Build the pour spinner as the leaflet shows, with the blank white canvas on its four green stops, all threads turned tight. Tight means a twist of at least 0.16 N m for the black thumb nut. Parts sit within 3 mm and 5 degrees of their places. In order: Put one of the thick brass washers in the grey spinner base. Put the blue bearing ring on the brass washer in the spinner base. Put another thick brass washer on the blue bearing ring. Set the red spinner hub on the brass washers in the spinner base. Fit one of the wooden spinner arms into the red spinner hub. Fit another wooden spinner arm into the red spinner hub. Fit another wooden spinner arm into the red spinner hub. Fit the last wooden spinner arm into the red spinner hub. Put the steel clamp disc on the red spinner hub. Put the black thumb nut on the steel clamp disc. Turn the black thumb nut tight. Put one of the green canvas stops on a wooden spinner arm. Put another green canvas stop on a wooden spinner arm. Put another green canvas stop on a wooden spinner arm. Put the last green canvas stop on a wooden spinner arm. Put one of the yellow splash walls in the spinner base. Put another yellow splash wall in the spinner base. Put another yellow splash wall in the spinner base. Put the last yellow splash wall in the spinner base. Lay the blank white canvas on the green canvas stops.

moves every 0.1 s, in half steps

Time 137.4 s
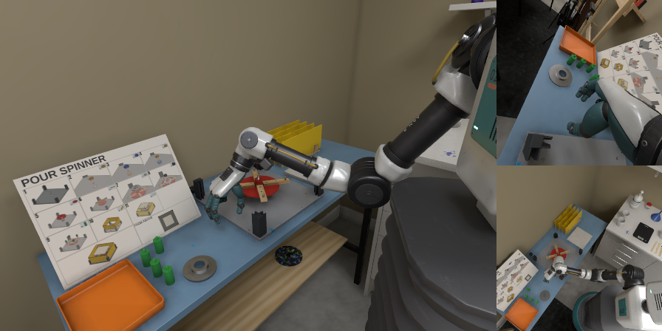C526 R478618418501600500413501450054t515513624i524583625m506582625r490541565l479539559e564584396

R441516408499476502500t500498500i500499500m501500500r500500501l500500501
R441518408500476500500m500501500
R442524413502478501500m500502500
R451536425500482503500
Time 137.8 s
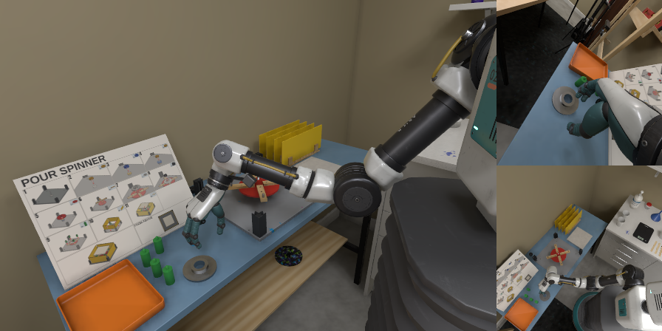C526 R466622399501600500423501436055t515512624i524582625m506582625r490540566l478539560e552580383

R461542442499486502500
R478530469500492500500
hold
hold
